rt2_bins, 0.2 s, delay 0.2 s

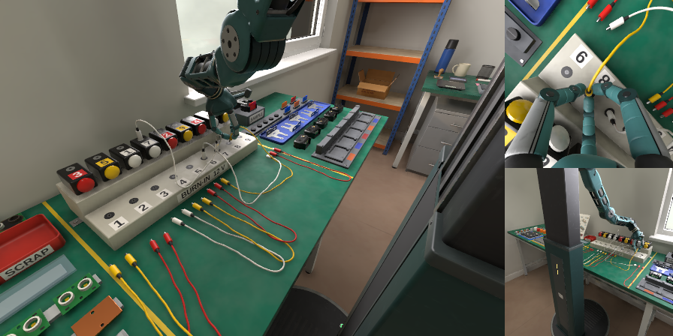R 466 -227 78, -18 -18 -97, -30 95 -12, 12, tips 0 -14 152, 12 7 152, -13 8 151. Base. Camera -12 304 442, 48 -66 -58, -80 -60 2

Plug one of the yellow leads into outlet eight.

0 129 129 125 129 127 128 255 128 128 128 128 128 128 128 128 128 128 128 128
